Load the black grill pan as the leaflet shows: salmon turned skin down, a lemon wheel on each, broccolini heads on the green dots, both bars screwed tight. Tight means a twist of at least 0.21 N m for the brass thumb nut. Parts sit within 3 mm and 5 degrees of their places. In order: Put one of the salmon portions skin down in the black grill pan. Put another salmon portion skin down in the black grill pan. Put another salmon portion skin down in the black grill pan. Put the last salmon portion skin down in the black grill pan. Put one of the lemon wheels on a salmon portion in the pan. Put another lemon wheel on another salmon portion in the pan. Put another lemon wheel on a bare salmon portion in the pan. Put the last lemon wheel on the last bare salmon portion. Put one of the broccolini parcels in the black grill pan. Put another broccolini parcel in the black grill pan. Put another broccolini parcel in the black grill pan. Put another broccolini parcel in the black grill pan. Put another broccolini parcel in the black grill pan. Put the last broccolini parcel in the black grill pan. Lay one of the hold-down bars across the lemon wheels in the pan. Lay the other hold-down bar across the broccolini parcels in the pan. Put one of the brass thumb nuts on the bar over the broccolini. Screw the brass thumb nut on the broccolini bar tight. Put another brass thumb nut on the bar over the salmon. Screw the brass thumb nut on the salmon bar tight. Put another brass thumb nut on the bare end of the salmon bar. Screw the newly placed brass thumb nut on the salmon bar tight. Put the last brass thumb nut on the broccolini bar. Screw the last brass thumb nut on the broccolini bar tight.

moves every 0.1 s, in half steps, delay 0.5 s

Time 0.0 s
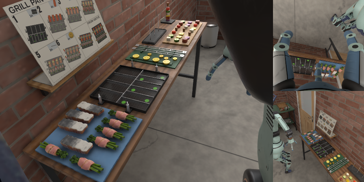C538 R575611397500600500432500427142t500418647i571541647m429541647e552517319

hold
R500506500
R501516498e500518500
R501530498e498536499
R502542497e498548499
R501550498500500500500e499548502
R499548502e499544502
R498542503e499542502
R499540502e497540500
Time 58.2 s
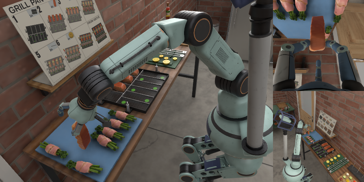C538 R433628374449584521428472437068t500467646i523517651m445532646e538564407

R538502602492502481500
R539502604492502481500
R537504605492504481500
R536506603493504483500
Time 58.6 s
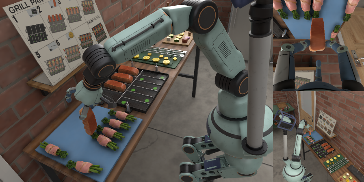C538 R440625392457589518425476439068t500467646i523517651m445532646e544557418

R537506605493502483500
R539504604493502483500
R538506602493504483500
R533508596493504483500
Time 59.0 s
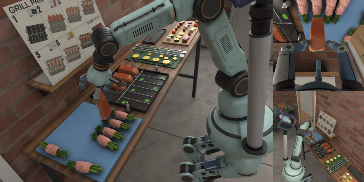C538 R449626414469594513421482442068t500467646i523517651m445532646e551552427

R529512584494502485500
R519520562495502487500
R510524536495502487500
R502526517496500488500
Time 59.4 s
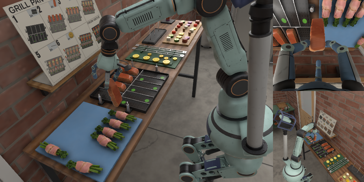C538 R457628436481598508418488444068t500467646i523517651m445532646e555551433

R498522508497500490500
R498512501
hold
hold
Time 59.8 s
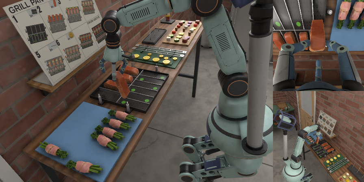C538 R462631450490599504416494446068t500467646i523517651m445532646e554551436

hold
R496504502496494502500
R491510505490486503500
R483514511487482505500
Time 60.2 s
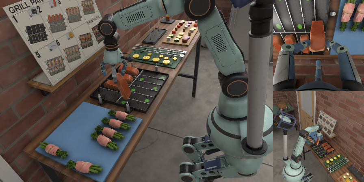C538 R462635451495600502416497446067t500467646i523517651m445532646e549554437

R476516515488484507500
R468514517494490506500
R458512520498496505500
R453514523504500512500
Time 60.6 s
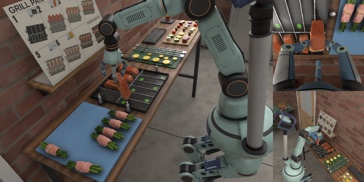C538 R461636451494600500418495443067t500467646i523517651m445532646e549554437

R454514524509502520500
R459516524511502528500
R462522522512500532500
R461530521512502527500
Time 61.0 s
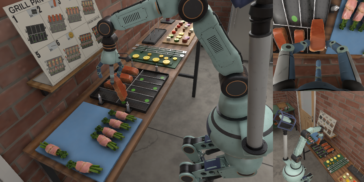C538 R454639455490599493424488436067t500467646i523517651m445532646e543558441

R461536521508502519500
R459544522505502513500
R461546521503502510500
R468546517502502508500
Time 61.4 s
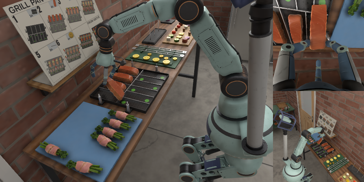C538 R444643460472596500427479435067t500467646i523517651m445532646e542558441

R475542513501502506500
R482536509503502505500
R488526507503500505500
R495514503
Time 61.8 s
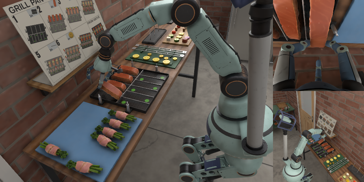C538 R436651464463593504428474435067t500467646i523517651m445532646e539561442

hold
hold
hold
R496506502500502500500
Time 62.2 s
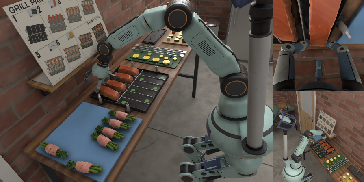C538 R431660467460591506429473435067t500467646i523517651m445532646e533565444

R493514504500504500500
R493520504
R496518502501502502500
R500510500
hold
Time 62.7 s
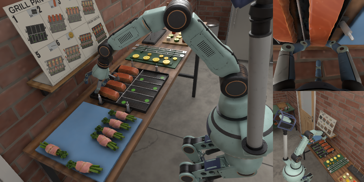C538 R430661467459591506429472436067t500467646i523517651m445532646e532566444

R500502500
hold
Rt500495500i505503500
Rt500492500i508504500
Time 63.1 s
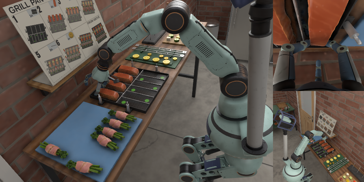C538 R429664468458591507428472437067t500467646i523517651m445532646e531568445

Rt500489500i510505500
Rt500495500i506502499
Rt500499500i501499498
Rt500503501i499498497
Rt500505501i498497498
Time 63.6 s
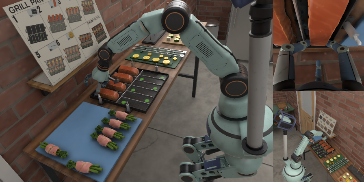C538 R429665468459591507428472437072t500464646i526519651m445532646e531568445

Rt500506501i499499500
Rt500501500i501500500
Rt500498500
Rt500495499
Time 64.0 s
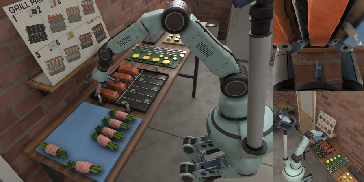C538 R429665468458591507428472437075t500462646i530520649m445532646e531568445

Rt500497499i501500499
Rt500499500
R500498500i503500498m506497500
R502488499m511494501
R504476500501500502500m511494500
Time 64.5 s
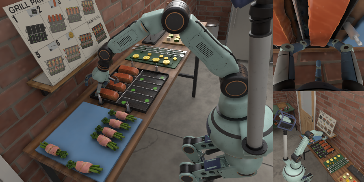C538 R429665468458591507428472437073t500464647i529519648m445532646e531568445

R511462503502502504500m511494500
R520454512502504504500m510494500
R537456532499508503500m510494500
R554466555496512497500t500505499i494497499m504497499
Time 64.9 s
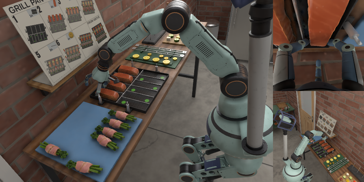C538 R430664468458591507428472437072t500462646i531518647m450529646e531567444

R566478578494518492500t500499500i501500500m503498500
R570490594491520487500t500499500m502499500
R575496603488522486500i503502501
R575498603488524486500
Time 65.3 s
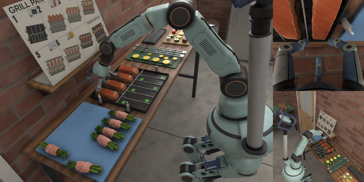C538 R434655471456589509427470439063t500462647i532519646m463522647e538562444

R574492606492524484500
R569486608492524481500
R565484610491524480500
R561484615491522480500
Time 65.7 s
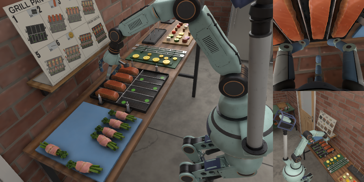C538 R449652490464593508417472452060t500462646i532518646m466520646e544559449

R555492616492522481500
R549502619492522481500
R545512619493520483500
R540518614494520485500
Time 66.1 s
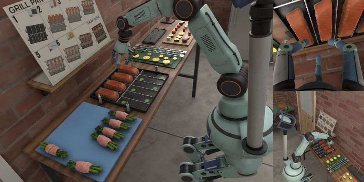C538 R465649513478597507407480470060t500462646i533519647m467519646e544562458

R532520599495518487500
R525522582497514490500
R517518557499510494500
R511514533500506496500
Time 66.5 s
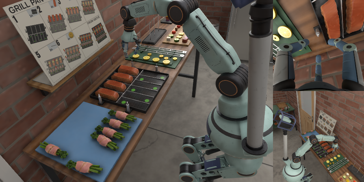C538 R477649539491600503401492486060t500462646i533519647m467519646e540573474

R505508513
hold
hold
R497512499
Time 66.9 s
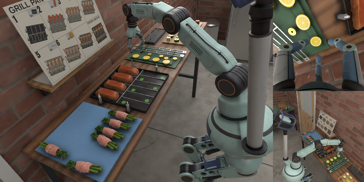C538 R483653557499600500400499497060t500462646i533519647m467519646e538590489

R495528498
R495542498
R497550499
R499544498
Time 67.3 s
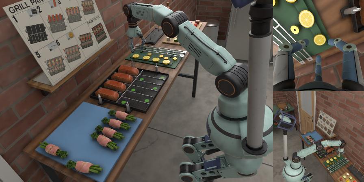C538 R483654559500600500400500498060t500462646i533519647m467519646e537593491

R499530498
R500516500
hold
R500500500
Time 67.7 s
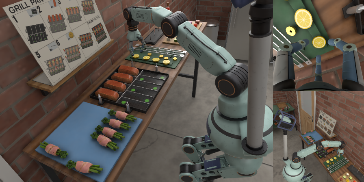C538 R483662558500600500400500498060t500462646i533519647m467519646e536594490

hold
Rt500505500i495497500m505497500
Rt500511500i490494500m510494500
Rt500511500m510494500
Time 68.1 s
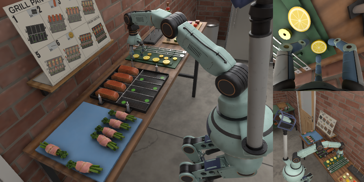C538 R483666558500600500400500498060t500462646i533519647m467519646e536594490

Rt500503499i496497498m504498499
Rt500504498i493496497m506496498
hold
Rt500506499i493496498
Rm506497498
Rt500505499
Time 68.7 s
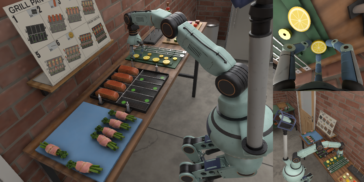C538 R483666558500600500400500498043t500471647i526515647m474515647e536594490

hold
R500498500
R500488500
R498476496
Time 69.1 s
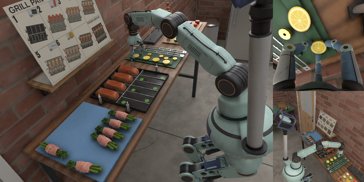C538 R483666558500600500400500498042t500471646i525514646m474514646e536594490

R493462483500498500500
R488450465501496502500
R479442439502492504500
R473444415502488504500
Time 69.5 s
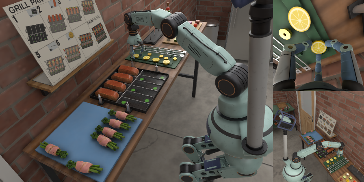C538 R483666558500600500400500498042t500471646i525515646m475514646e536594490

R467454395502486504500
R465466387503484505500
R466486384505484504500
R470506387505484504500
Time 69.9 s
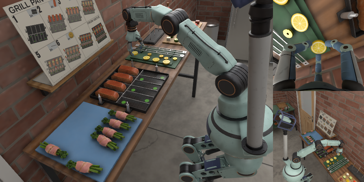C538 R480656551499600501400499495042t500471646i525515646m475514646e537585484

R467518386506482506500
R465524383504480507500
R460524386503480505500
R453518389503480501500
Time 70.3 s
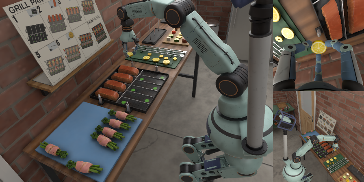C538 R473649527495600504401496483042t500471646i525515646m475514646e539570467

R448510389502480499500
R446504389499482498500
R445498391500482500500
R447496397500480500500t500505498i495496499
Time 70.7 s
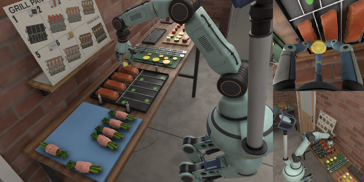C538 R465653502490599507405492469042t500471646i525515646m475514646e541563455

R453498412500482500500
R461506430497486499500
R470510457497492499500
R481510476499494498500
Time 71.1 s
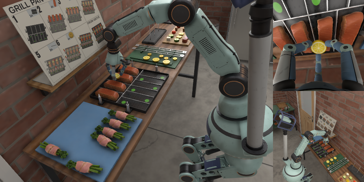C538 R455654481490599507410494457042t500471646i525515646m475514646e538563449

R492508489
R496502497
hold
hold
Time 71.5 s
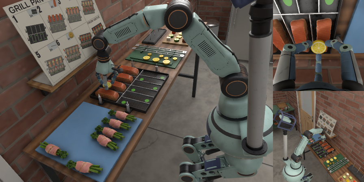C538 R445655463490599505415494447042t500472646i526514647m475515646e533566443

R501510502501500502500
R502520504502500504500
R501524502
R500522500
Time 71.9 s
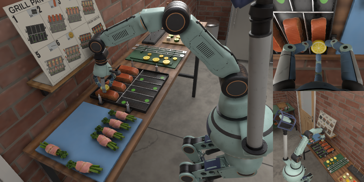C538 R443656461491599505416495445042t500472646i526514647m475515646e530568442

Ri493496498m505495498
R500504500
hold
hold
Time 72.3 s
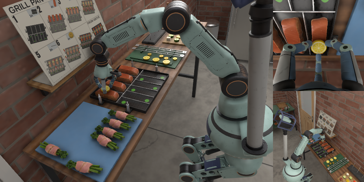C538 R443659461489599506416494445042t500472646i526514647m475515646e530568442

Rt500504499i496497499m505497499
Rt500501500i499499500m502499500
Rt500499500i501501500m499501500
Rt500497500i503502500m497501500
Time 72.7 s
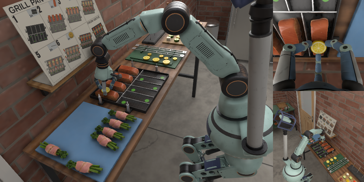C538 R443661461489599506416494445042t500471646i525515647m474514646e530568442

Rt500495500i504502500m496502500
hold
Ri503502500
Rt500499500i502501500m499501500
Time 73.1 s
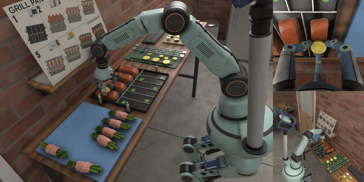C538 R443661461489599506416494445044t500471646i526515647m473515647e530568442

Rt500499500
Rm500501500
hold
hold
R501488502t500497501i502501500m497502500
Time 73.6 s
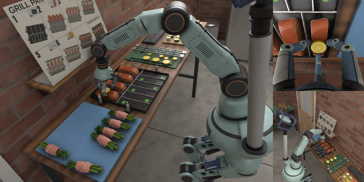C538 R443661461489599506416494445053t500466646i530517647m470516647e530568442

R505478504500502500500
R515466515498504501500t500498500
R527460529498506501500
R541466553497510499500
R553476574496514497500
R558484589496516497500
R562490596498518496500
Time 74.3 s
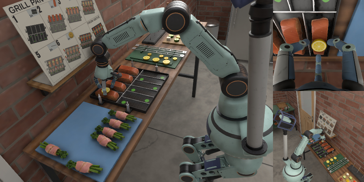C538 R444658462489599506416494446059t500463647i532519647m467519647e532566442

R563492598498518496500
R565494601498518496500
R563494602498518496500
R564496604498520496500
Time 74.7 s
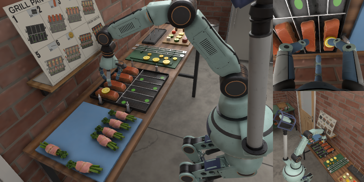C538 R452652473490599504412493452060t500462647i532519647m467519647e537562445

R563496602498518496500
R565498601500518496500
R565502601500518496500
R561504599498518496500
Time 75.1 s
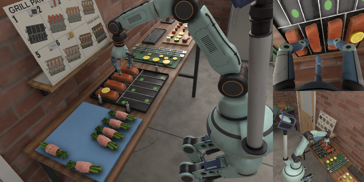C538 R468650497492600503406494466060t500462647i532519647m467519647e544560453

R562508601497518495500
R559512595499518494500
R549516580500514496500
R541518564498512496500
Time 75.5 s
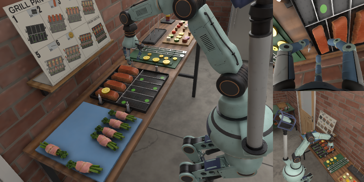C538 R482649519495600502402496480060t500462647i532519647m467519647e546562462

R527516542499508498500
R515512524502504499500
R507506510
R502502504
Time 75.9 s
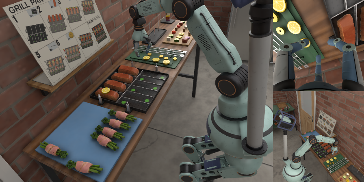C538 R495651540499600501400499493060t500462647i532519647m467519647e547568473

hold
hold
R500512500
R500526500
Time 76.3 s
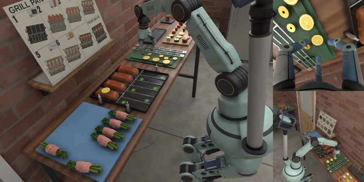C538 R500654548500600500400500498060t500462647i532519647m467519647e547571478

R500542500
R500550500
R500544500
R500532500
